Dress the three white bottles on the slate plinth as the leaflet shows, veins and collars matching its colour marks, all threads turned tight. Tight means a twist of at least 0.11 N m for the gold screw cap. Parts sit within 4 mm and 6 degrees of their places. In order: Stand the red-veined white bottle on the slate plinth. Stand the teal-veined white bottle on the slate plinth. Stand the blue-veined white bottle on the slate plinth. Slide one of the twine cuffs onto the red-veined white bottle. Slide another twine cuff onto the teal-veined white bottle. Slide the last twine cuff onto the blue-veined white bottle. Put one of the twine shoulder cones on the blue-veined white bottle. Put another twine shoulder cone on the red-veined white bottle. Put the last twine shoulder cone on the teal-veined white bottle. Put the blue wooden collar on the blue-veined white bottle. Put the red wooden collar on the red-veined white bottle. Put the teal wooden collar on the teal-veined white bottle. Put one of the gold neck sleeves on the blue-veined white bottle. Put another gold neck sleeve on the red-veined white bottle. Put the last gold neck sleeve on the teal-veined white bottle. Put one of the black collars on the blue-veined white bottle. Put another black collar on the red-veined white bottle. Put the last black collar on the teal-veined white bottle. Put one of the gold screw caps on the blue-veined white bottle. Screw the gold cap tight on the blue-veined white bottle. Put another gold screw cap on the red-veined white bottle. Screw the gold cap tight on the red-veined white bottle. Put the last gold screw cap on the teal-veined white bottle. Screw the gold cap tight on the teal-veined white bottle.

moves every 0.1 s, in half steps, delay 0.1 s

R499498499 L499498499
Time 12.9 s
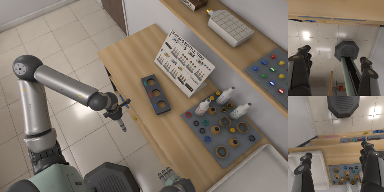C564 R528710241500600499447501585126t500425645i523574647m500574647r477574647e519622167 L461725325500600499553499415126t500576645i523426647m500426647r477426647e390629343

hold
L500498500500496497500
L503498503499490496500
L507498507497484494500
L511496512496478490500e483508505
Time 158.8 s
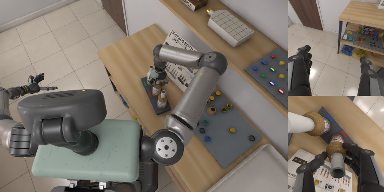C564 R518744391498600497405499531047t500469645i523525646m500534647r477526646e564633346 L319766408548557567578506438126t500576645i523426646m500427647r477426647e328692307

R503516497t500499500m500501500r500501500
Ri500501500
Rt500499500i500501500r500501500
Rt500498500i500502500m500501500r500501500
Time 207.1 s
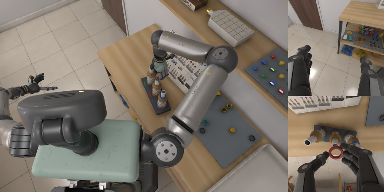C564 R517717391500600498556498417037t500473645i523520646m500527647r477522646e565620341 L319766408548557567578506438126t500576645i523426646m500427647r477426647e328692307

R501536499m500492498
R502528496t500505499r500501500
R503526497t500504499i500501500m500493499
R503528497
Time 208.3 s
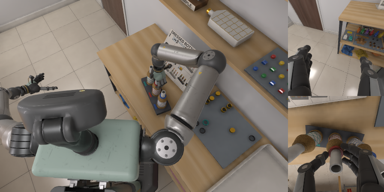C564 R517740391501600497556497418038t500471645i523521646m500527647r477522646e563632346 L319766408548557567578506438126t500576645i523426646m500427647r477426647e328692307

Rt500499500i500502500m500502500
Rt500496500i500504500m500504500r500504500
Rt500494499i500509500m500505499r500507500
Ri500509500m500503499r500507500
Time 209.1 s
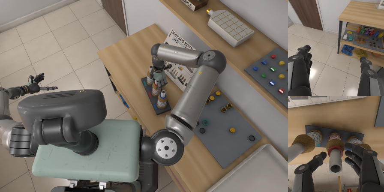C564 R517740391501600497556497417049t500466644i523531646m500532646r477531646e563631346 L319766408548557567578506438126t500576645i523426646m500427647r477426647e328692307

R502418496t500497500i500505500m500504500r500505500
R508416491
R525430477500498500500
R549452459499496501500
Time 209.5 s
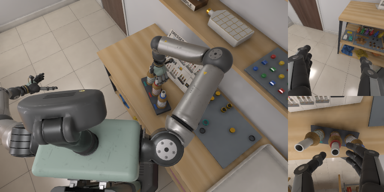C564 R517724391501600498556498417054t500464644i523535646m500535646r477535646e565623342 L319766408548557567578506438126t500576645i523426646m500427647r477426647e328692307

R576476441e563488438
R593496427500498500500e575502425
R599512422500496500500e577518418
R601526421e576534414
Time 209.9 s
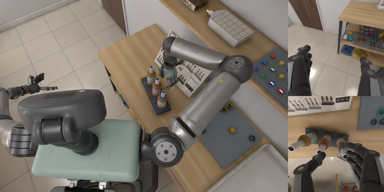C564 R532718379501600498558498419055t500463644i523536646m500536646r477536646e579621328 L319766408548557567578506438126t500576645i523426646m500427647r477426647e328692307

R596536428500498500500e566542414
R596542430e556544413
R597550432500498500500e551550407
R593554436e542566412
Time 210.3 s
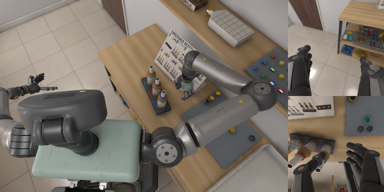C564 R555725364500600498560498420055t500463644i523536646m500536646r477536646e595630308 L320766408548557567578506438126t500576645i523426646m500427647r477426647e328692307

R591558437500498500500e535576410
R594564440e523570415
R591568443500498497500
R590572444
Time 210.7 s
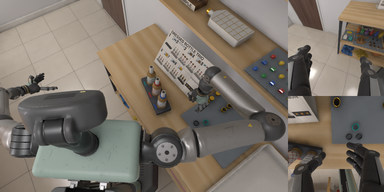C564 R575738351499600499561499421055t500463644i523536646m500536646r477536646e603645287 L320766408548557567578506438126t500576645i523426646m500427647r477426647e328692307

R585576448501498499500
R581584449501498499500e501516462
R566584460
R548578473502498496500
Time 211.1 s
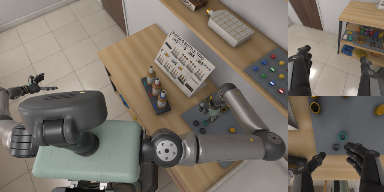C564 R594756339499600499562499422055t500463644i523536646m500536646r477536646e604652274 L320766408548557567578506438126t500576645i523426646m500427647r477426647e328692307

R525560486
R506540495
R499518499
hold
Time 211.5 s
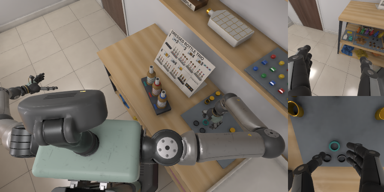C564 R601770336501600499563499423055t500463644i523536646m500536646r477536646e604652278 L320766408548557567578506438126t500576645i523426646m500427647r477426647e328691307

hold
hold
hold
R497498500e499504501
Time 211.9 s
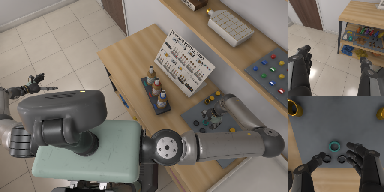C564 R601770336501600499563499422055t500463644i523536646m500536646r477536646e604652278 L320766408548557567578506438126t500576645i523426646m500427647r477426647e328691307

R494500500e499504501
Re498502504
R499498499
hold
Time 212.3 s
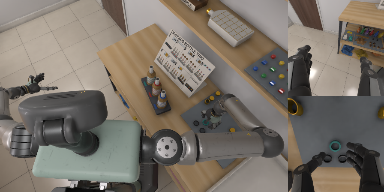C564 R600771336501600499563499422055t500463644i523536646m500536646r477536646e604653278 L320766408548557567578506438126t500576645i523426646m500427647r477426647e328692307

hold
R503516500t500502500i500498500m500498500r500498500
R503532503i500499500m500499500r500499500
R501540501t500505500i500498500m500497500r500498500
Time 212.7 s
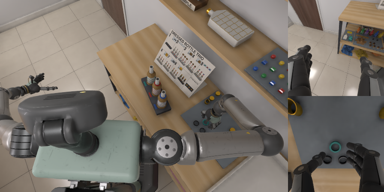C564 R600773337501600499563499422054t500464644i523536646m500535646r477536646e604653279 L320766408548557567578506438126t500576645i523426646m500427647r477426647e328692307

R503538500t500502500i500498500r500498500e494510527
R500530497t500505500i500494500m500494500r500494500e496514517
R500520497i500491500r500491500
R501508499t500504500i500491500m500495500r500491500
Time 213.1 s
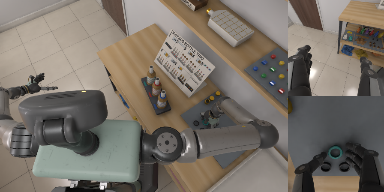C564 R600781337501600499563499422047t500467644i523532646m500532647r477532646e603654285 L320766408548557567578506438126t500576645i523426646m500427647r477426647e328692307

Rt500504500i500496500m500495500r500496500
Rt500504500i500496500m500495500r500496500
Rm500495500
R500502497t500501500m500499500
Rt500502500i500501500m500498500r500501500
Rt500505499i500499500m500497499r500499500
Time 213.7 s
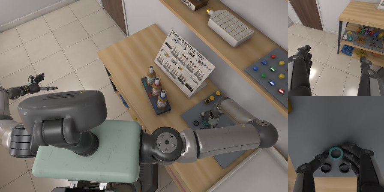C564 R600781337501600500563499422040t500471644i523524646m500528647r477524646e603655285 L320766408548557567578506438126t500576645i523426646m500427647r477426647e328692307

Rt500507499m500496499
Ri500497500m500495499r500497500
Rt500507499m500494499
Rm500493499
Ri500498500r500498500
Rt500506499m500492499
R502498496
R500476497
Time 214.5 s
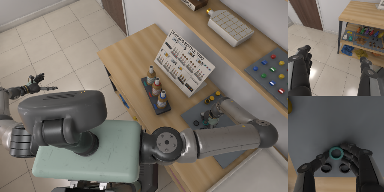C564 R600781337501600500563499422038t500473644i523521646m500528646r477521646e603655285 L320766408548557567578506438126t500576645i523426646m500427647r477426647e328692307

R499450501
R488426508
R475416514
R456412529
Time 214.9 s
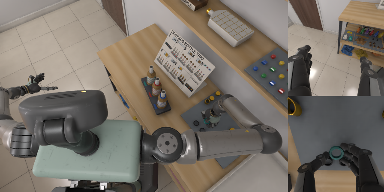C564 R599772338501600500563499422038t500473645i523520646m500529647r477521646e604653279 L320766408548557567578506438126t500576645i523426646m500427647r477426647e328692307

R441412542
R432414553499498501500
R429420553
R425420557
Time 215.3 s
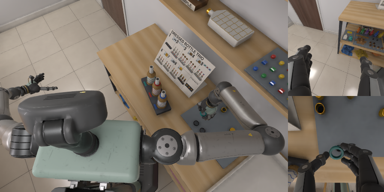C564 R588753346501600500563499423038t500473645i523520646m500529647r477521646e604651281 L320766408548557567578506438126t500576645i523426646m500427647r477426647e328692307

R426426555
R424426559
R424432559500500503500e477464582
R421434562e468442587
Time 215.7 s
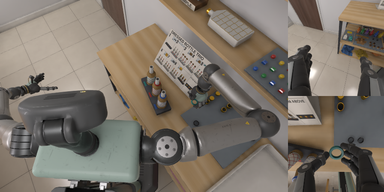C564 R571736358501600499564499423038t500473645i523520646m500529647r477521646e601646295 L320766408548557567578506438126t500576645i523426646m500427647r477426647e328692307

R423434564i500499500m500491499r500499500e458422588
R424434565m500491498e448420586
R424440565e442428582
R424444568m500492498e433436581
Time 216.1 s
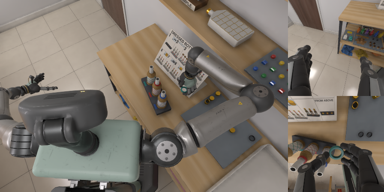C564 R554722372501600499563499423038t500473645i523520646m500528647r477520646e593632313 L320766408548557567578506438126t500576645i523426646m500427647r477426647e328692307

R424446571t500505499e429450577
R424450571t500504499i500501500m500493499r500501500e424456571
R421452573e412452570
R422460575501500499500e407462567
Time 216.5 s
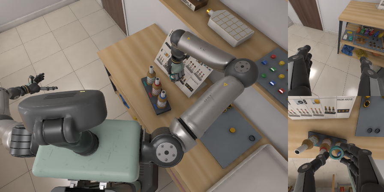C564 R536710388500600499563499423038t500473645i523520646m500528647r477520646e577619329 L320766408548557567578506438126t500576645i523426646m500427647r477426647e328692307

R422468578m500492498
R423480579
R432496571m500491498
R449516557t500505499
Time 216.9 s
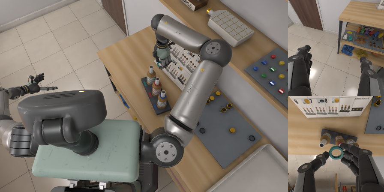C564 R518703405501600499563498423038t500473645i523520646m500528647r477521646e557614343 L319766408548557567578506438126t500576645i523426646m500427647r477426647e328692307

R467534538i500499500r500499500
R486540518503500500500
R498534504
R503520497
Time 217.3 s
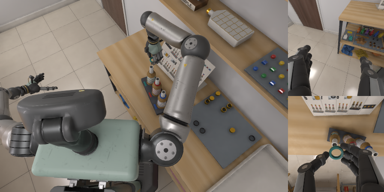C564 R509710414501600499563499423038t500473645i523520646m500528647r477520646e545618351 L319766408548557567578506438126t500576645i523426646m500427647r477426647e328692306

R502506496m500493499
hold
Rt500504499i500501500r500501500
hold
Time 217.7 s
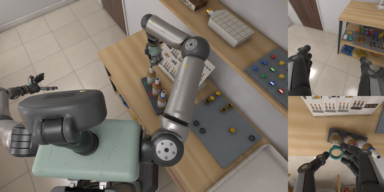C564 R509712414501600499563499423038t500473645i523520646m500528647r477520646e545620351 L319766408548557567578506438126t500576645i523426646m500427647r477426647e328692306

Rm500493498
R504498496
R509498495m500492498
Rt500505499
R504498496t500506499i500499500m500491498r500499500
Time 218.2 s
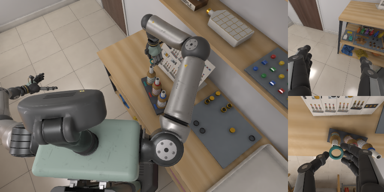C564 R509712414501600500563499423038t500473645i523520646m500528647r477521646e546620351 L319766408548557567578506438126t500576645i523426646m500427647r477426647e328692306

hold
hold
R496518498t500505499m500493499
R490540498t500504499
R489548497i500501500r500501500
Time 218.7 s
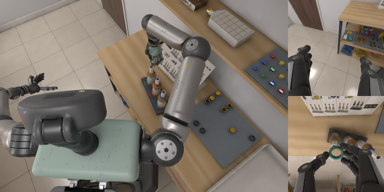C564 R509714414501600500563499423038t500473645i523520646m500528647r477520646e546621352 L319766408548557567578506438126t500576645i523426646m500427647r477426647e328692306

R490546498500500500500t500503499m500493498
R495538497m500494498
R499530496t500502499i500501500r500501500
R502526496t500504499m500493498
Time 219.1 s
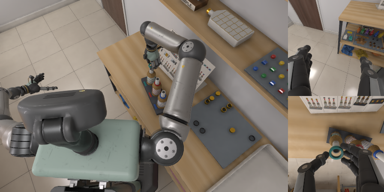C564 R507724414501600499563499423038t500472645i523520646m500528647r477520646e544626354 L319766408548557567578506438126t500576645i523426646m500427647r477426647e328692306

R503526497500500500500t500507499i500499500m500492499r500499500
R503534497t500508499
R502544496t500508498
R501548499m500491498
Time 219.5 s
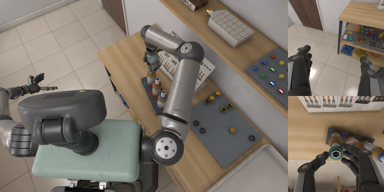C564 R507731414501600499563498423038t500473645i523520646m500528647r477520646e544630355 L319766408548557567578506438126t500576645i523426646m500427647r477426647e328692306

R503544497t500504499m500494499
R502532496t500501500m500498500
R503514497t500499500i500501500m500500499r500501500
Rt500499500m500501500
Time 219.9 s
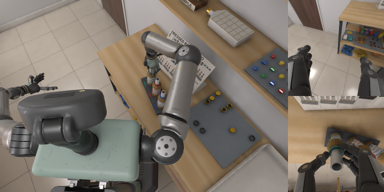C564 R507740414501600499563499423038t500473645i523520646m500529648r477520646e543636356 L319766408548557567578506438126t500576645i523426646m500427647r477426647e328692306

Rt500499500i500502500r500502500
Rt500499500i500502500m500501500r500502500
Rt500496500i500504500m500503500r500504500
Rt500492500i500509500m500506500r500509500
R502500496t500493500i500510501m500504500r500509501
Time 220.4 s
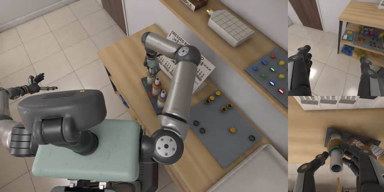C564 R507741414501600499563499423042t500471645i523522646m500531647r477522646e543636356 L319766408548557567578506438126t500576645i523426646m500427647r477426647e328692306

Rt500497500i500508500m500501499
Ri500504500m500498499r500504500
R501478499e490484501
R501450499m500499500
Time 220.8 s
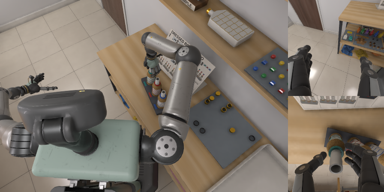C564 R507741414501600499563499423050t500466645i523531646m500533647r477531647e543637356 L319766408548557567578506438126t500576645i523426646m500427647r477426647e328692306

R500426497t500501500m500499500
R500414494m500499500
R494422478500504500500
R484440458499506501500
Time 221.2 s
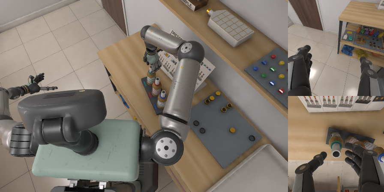C564 R507727414501600499563499423049t500466645i523532646m500532647r477532646e544627354 L319766408548557567578506438126t500576645i523426646m500427647r477426647e328692306

R473468428499508501500
R463490399499508501500
R463510386500508500500
R466524383500508500500e528508489
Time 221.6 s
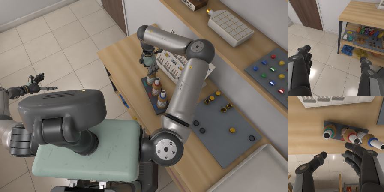C564 R501719399501600499559499419048t500466645i523532646m500532647r477532646e551622350 L319766408548557567578506438126t500576645i523426646m500427647r477426647e328692306

R469536381499508501500e523514493
R475542385497506503500e517522498
R485548384499506501500e518526500
R495554384499508501500
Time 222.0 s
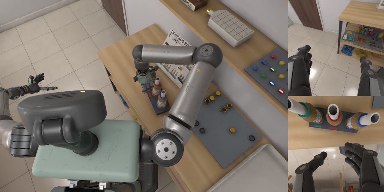C564 R495726374501600500555499416048t500466645i523532646m500532647r477532646e557625348 L319766408548557567578506438126t500576645i523426646m500427647r477426647e328692307

R506558387499508501500
R518560391499508501500
R537562403499508501500
R556566413500508500500e544546480
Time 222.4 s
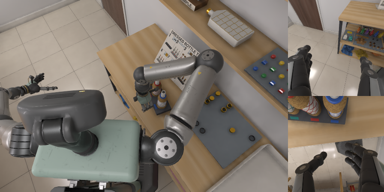C564 R496739350501600500550500413048t500466645i523532646m500532647r477532646e562634347 L319766408548557567578506438126t500576645i523426646m500427647r477426647e328692307

R576564429500508500500e565548458
R595558450500508500500e596564425
R608550474500508500500e612564392
R617542492500508500500e605544374
